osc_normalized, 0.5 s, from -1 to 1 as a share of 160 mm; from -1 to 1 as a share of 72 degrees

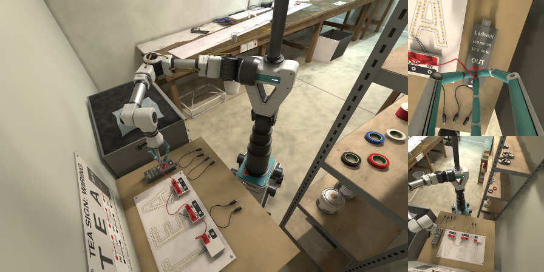R 519 -367 77, 5 -2 -100, -72 -70 -2, 5, tips 0 -8 199, 8 4 199, -9 5 199. Base. Camera 860 178 835, -56 -42 -72, -50 86 -11

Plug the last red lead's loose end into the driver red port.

[-0.007, 0.004, -0.028, 0.000, 0.000, 0.000, 0.94, 0.000, 0.058, -0.021, -0.067, -0.037, -0.029, 0.064, -0.039, -0.033, 0.000, 0.000, 0.000]
